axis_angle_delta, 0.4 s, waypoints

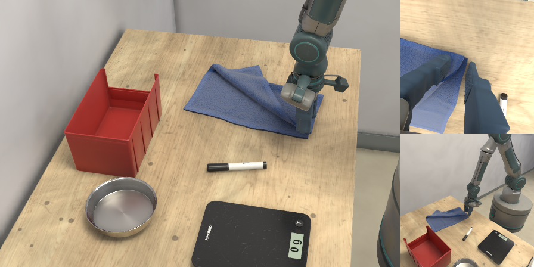R 397 115 947, 4 -6 -100, -58 81 -7, 32. Camera -342 812 1867, 63 -36 -68, -53 -85 -5

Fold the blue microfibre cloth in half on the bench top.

position: 7.8 -1.1 3.9; rotation: 0.18 0.06 -0.98 14.1; gripper: 3.8
